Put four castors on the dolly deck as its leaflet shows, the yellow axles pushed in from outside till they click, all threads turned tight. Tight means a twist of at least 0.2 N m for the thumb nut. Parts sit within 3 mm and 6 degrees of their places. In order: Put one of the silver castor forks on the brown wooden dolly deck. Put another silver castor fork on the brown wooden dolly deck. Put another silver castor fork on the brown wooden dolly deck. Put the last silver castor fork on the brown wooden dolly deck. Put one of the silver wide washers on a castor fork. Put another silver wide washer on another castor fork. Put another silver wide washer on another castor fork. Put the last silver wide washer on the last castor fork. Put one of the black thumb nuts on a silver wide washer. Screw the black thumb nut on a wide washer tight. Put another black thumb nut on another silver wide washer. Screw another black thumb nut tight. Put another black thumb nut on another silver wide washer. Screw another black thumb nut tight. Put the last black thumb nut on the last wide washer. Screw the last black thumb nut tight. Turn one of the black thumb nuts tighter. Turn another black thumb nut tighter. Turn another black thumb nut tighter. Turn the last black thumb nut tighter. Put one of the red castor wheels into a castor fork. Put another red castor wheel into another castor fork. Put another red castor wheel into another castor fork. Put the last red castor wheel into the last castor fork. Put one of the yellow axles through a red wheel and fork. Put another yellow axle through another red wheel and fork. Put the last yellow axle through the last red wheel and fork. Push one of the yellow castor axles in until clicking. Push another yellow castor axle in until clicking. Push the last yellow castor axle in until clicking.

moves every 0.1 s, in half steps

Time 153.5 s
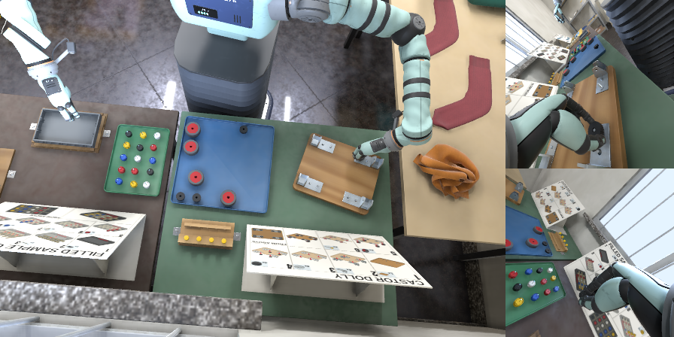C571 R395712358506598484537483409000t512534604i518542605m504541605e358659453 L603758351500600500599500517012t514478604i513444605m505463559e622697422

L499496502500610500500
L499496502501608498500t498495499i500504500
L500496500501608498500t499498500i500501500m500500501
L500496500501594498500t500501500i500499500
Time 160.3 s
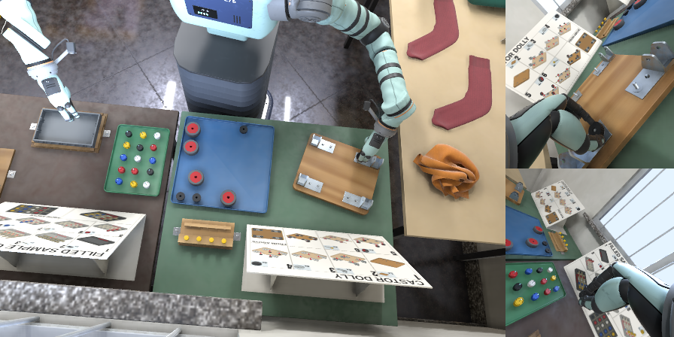C571 R395712358506598484537483409000t512534604i518542605m504541605e358659453 L602757351500600500543500591012t513478604i512444605m506462554e608722443

hold
hold
hold
L501498503
L501500503500506500500
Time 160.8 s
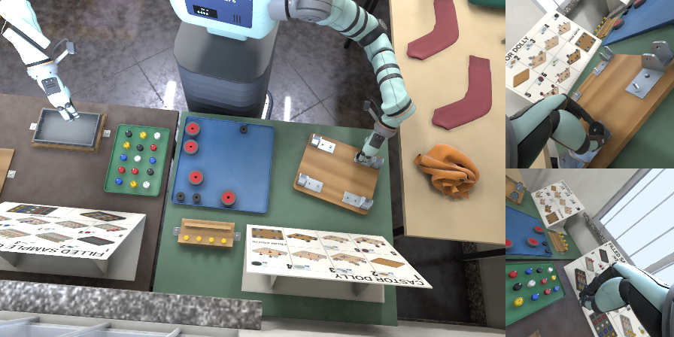C571 R395713358506598484537483409000t512534604i518542605m504541605e358659453 L602758351500600500543500590012t513478604i512445605m506462554e608722442

L501500503500544500500e513490477
L501500503500588500500
L502500501500606500500e533468427
L502498501500608500500
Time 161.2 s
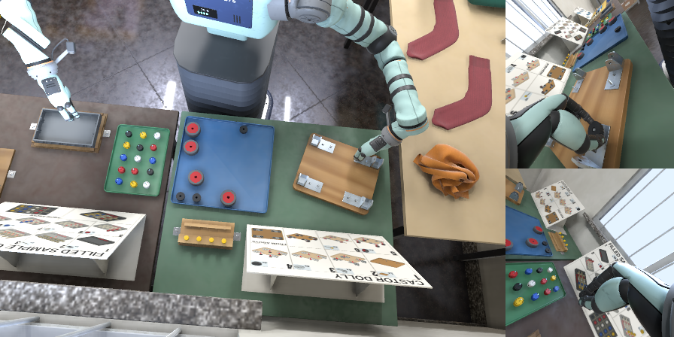C571 R395713358506598484537483409000t512534604i518542605m504541605e358659453 L603758351500600500589500545012t514478604i512444605m506462554e613718432

L500498500499608502500
L499498502500606500500
L501498503500608500500t498494499e505468412
L501498503501608498500t498495499i501505499
